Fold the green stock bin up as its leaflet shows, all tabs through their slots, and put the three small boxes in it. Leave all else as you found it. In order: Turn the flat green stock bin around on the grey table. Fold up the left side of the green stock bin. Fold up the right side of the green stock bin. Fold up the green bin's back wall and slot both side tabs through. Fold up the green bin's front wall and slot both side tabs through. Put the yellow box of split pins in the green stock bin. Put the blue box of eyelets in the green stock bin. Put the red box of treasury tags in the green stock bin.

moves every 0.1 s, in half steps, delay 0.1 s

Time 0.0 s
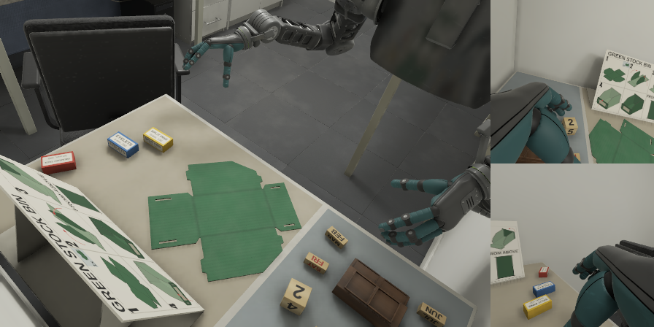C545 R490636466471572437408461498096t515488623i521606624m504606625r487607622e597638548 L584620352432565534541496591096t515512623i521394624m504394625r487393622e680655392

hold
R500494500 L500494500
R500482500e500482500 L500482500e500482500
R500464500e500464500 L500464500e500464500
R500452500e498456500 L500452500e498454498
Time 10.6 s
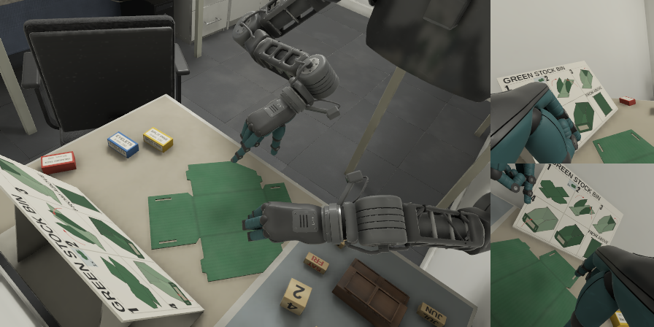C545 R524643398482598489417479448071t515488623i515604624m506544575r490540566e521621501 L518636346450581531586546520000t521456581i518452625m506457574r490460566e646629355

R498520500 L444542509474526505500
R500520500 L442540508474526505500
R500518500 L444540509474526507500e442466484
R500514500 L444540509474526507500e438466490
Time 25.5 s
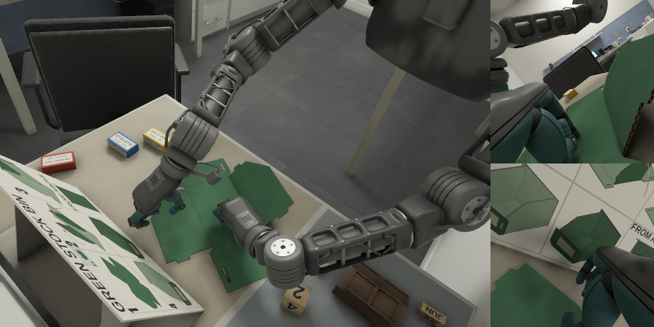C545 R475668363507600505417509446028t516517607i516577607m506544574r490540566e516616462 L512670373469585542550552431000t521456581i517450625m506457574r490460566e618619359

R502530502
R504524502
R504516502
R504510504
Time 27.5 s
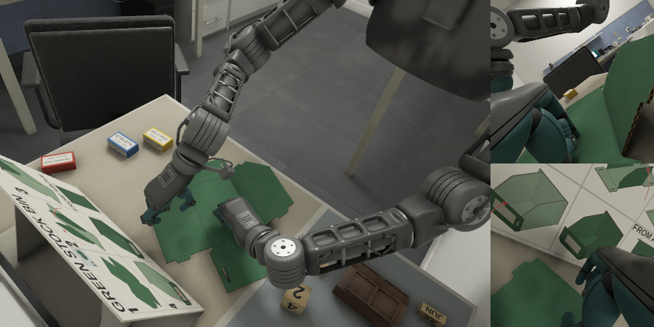C545 R481660365507600505419509443028t516517607i516576608m506544574r490540566e515616467 L512670372469585542550552431000t521456581i517449625m506457574r490460566e618619359

R534458519
R535462521
R541468521 Li499497500
R543474523
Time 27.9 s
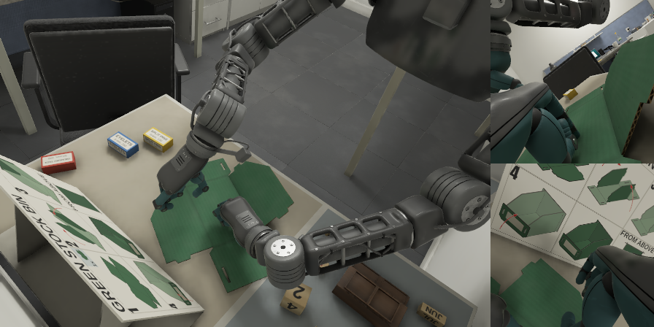C545 R489652369507600505418509443028t516517607i516578607m506544574r490540566e514616471 L512670372469585542550552431000t521456581i517449625m506457574r490460566e618619359

R547480525e497502522
R549484525
R547490525
R541494523 L506510506
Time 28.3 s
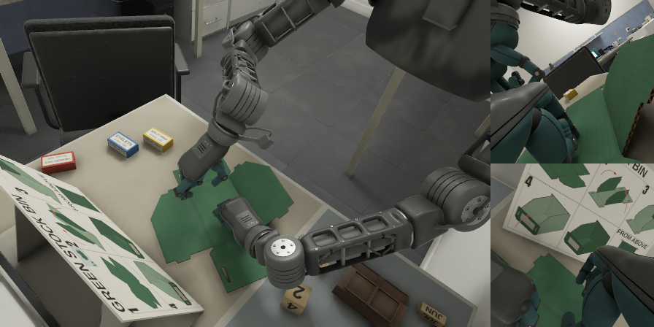C545 R499648374507600505418508443028t516517607i516578607m506544574r490540566e514617476 L512670372469585542550552431000t521456581i517449625m506457574r490460566e618619359

R526480515 L506492500500498498500i500498500
R506464508500500502500 L506470492498494498500
R492460512496502508500 L511444472494492496500
R487468526490504514500 L517432454490494494500i500499500e535492455
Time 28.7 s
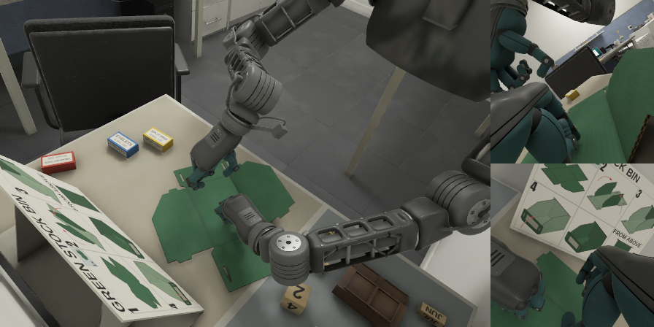C545 R501642377505600503418506443028t516517607i516578607m506544574r490540566e514617478 L514664370470587539553550431000t521456581i517451625m506457574r490460566e623620356

R485482540485506522500 L525438447486498490500i500501500e529480447
R483490548485506526500 L529450447484502488500
R485494548485506524500 L527462455486502488500
R487492542485506520500 L521470465490500490500
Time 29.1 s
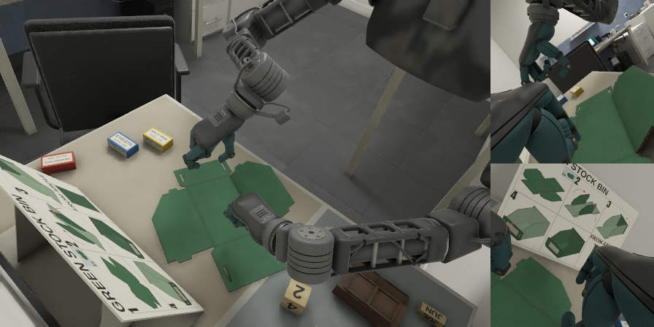C545 R497638386488599493416486447028t516517607i516578607m506544574r490540566e513616491 L520653359477593529557538427000t521456581i517452624m506457574r490460566e628616346

R491496524492504512500 L511484480
L504496494498502498500
R500500500 L500500500
R500500500
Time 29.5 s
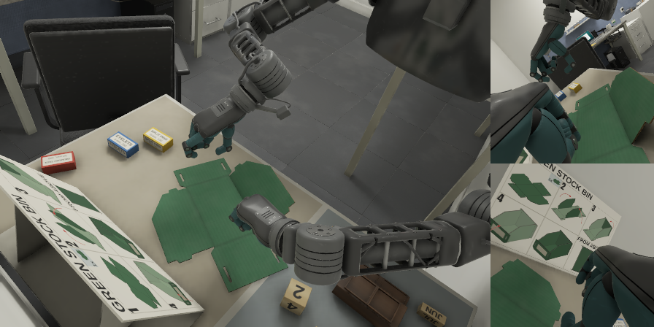C545 R496638389482598489416479449028t516517607i516578607m506544574r490540566e514615496 L521651356479594527558534426000t521456581i517452624m506457574r490460566e628614344

R498502496 L498502504
R485512474504498492500 L489510522506498504500
R467522449510496486500e489498444 L479520539512498510500
R454528429515494480500 L471530553516498512500
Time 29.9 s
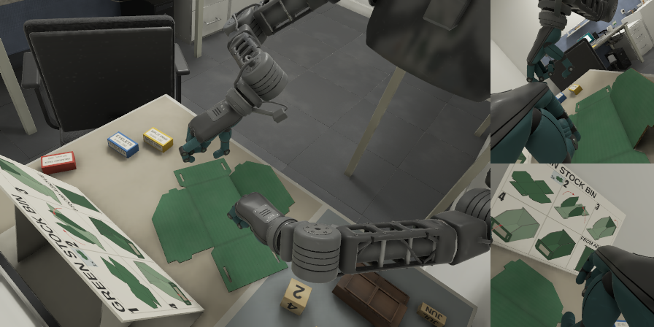C545 R493640383488599493416486448028t516517607i516578607m506544574r490540566e513616490 L519653361476592531557539428000t521456581i517452624m506457574r490460566e627616347

R446534419515494476500 L466534559516498512500
R444542418515494474500 L471542553514498510500
R446552427513494478500 L479548539510498508500
R450568443508496488500 L489552522506498506500
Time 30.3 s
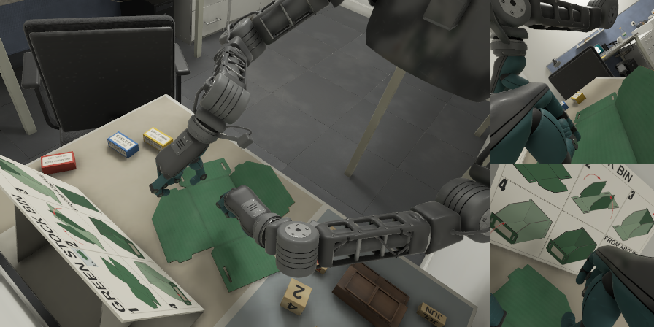C545 R482649367505600504418507443028t516517607i516578607m506544574r490540566e512614469 L512662372469586540554550433000t521456581i517452625m506457574r490460566e623621356

R455582461502498496500 L496550508
R467584479 L502540502500500500500
R478578491 L500526500
R490560498 L500520498
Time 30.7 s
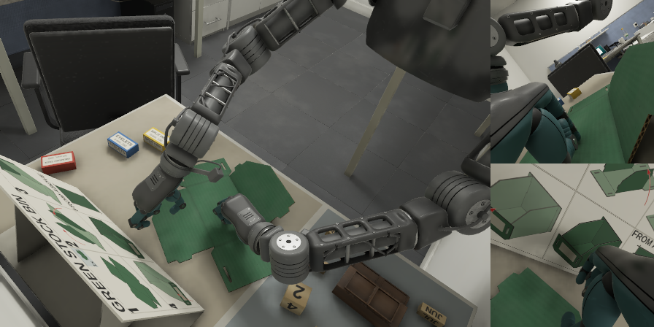C545 R474666361508600505419509443028t516517607i516578607m506544574r490540566e515614461 L512670373468585541554552434000t521456581i517452625m506457574r490460566e621621359

R498542500 L500520498
R500530500 L502520500
R500524502 L502520500
R500514502
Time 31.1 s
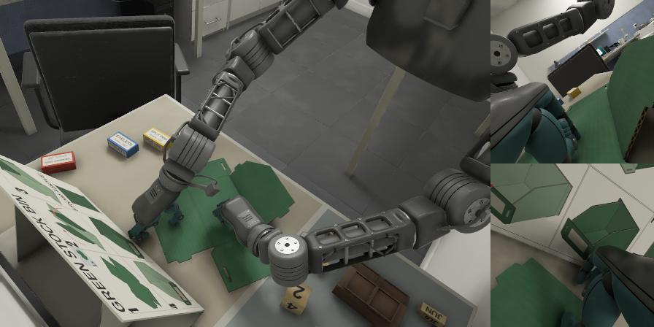C545 R474673360507600504419508443028t516517607i516576606m506544574r490540566e517616460 L512670373467585541553553434000t521456581i517451625m506457574r490460566e620621359

Re496498500
Ri500502502
Rt500499500 Li500502499
Ri499502503
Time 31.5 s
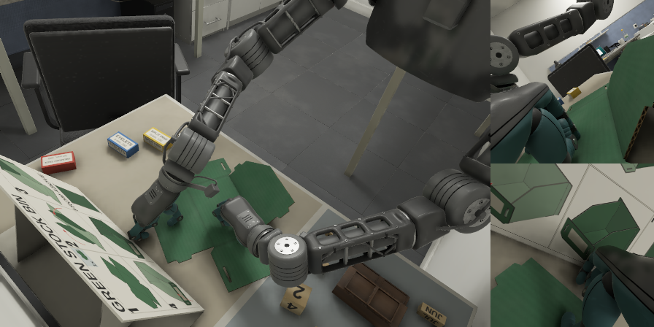C545 R474673360507600504418508443028t516517607i516576606m506544574r490540566e516615461 L512670373467585541553553434000t521456581i517451625m506457574r490460566e620621359

R508510508i499503503
R516510510 Li499500500
R520510515i499503503
R522512517
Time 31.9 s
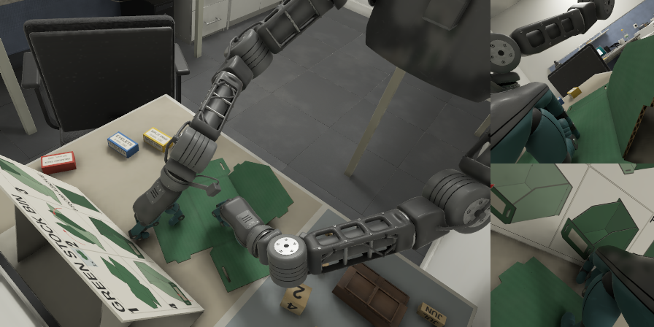C545 R475672361506600503418507443030t516517607i516579608m506544574r490540566e516616462 L511670372467585541553553434000t521456581i517449626m506457574r490460566e620621359

R524512517 Li500504499
R522512517i500499502
Ri500498501 Li501506498
R510514510 Li501507498
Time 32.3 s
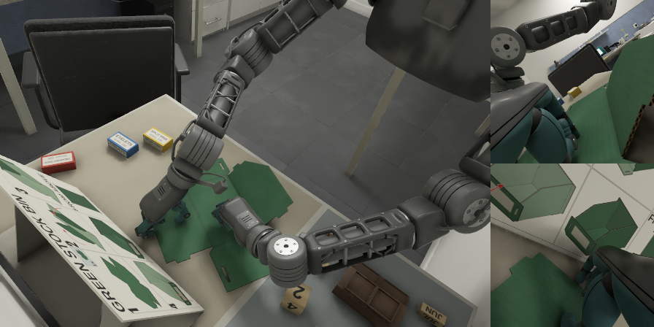C545 R478672362506600503418507442030t516517607i516580608m506544574r490540566e517617465 L511670372467585541553553434000t521456581i517450625m506457574r490460566e620621359

Ri500497501
Li501506498
R510512508i500497501 Li501507498
R510508508
R508504508 Li501508497
R508500508i501496501
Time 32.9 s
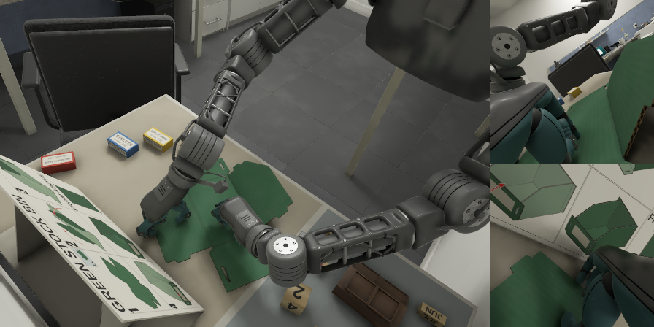C545 R478672363506600504418507443030t516516607i516579608m506544574r490540566e517617465 L511670373467585541553553434000t521456581i517450625m506457574r490460566e620621360

R508494506
R508488506i501495499 Li501509497
R510480506i501494498
R512476506i501493497
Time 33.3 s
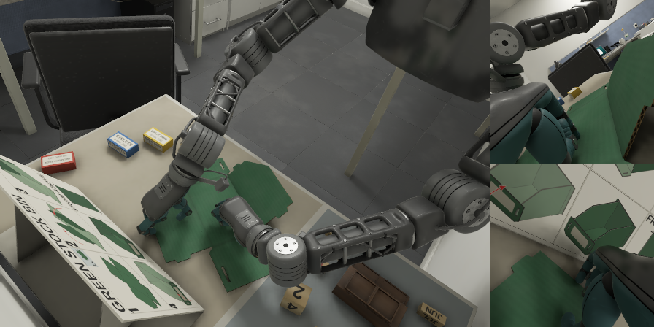C545 R478670363507600504418508443030t516517607i516581610m506544574r490540566e516617465 L511670373467585541553553434000t521456581i517450625m506457574r490460566e620621360

R514474508i501492497 Li501508497
R516472508i501491497
R518474508i501490497
R516486506 Li501506498
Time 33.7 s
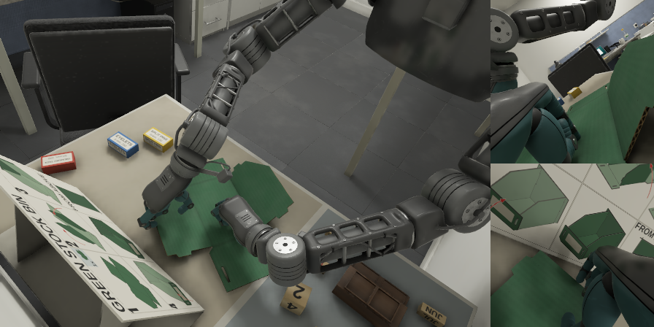C545 R480663364506600504418508443030t516516607i516580608m506544574r490540566e515616467 L511670373467585541553553434000t521456581i517453624m506457574r490460566e620621360

R512498506i501490497
hold
Ri501490498
R512504506i501490498
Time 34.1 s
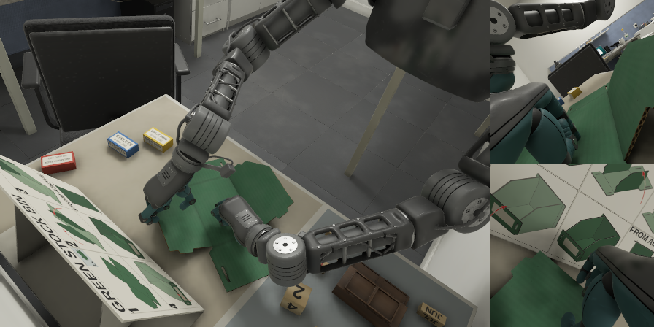C545 R480661364506600504418508443030t516516607i516579607m506544574r490540566e515616467 L511670373467585541553553434000t521456581i517452624m506457574r490460566e620621360

R516490508i501490498
R524478515502500498500i501490498
R532472517i501490498
R537474521
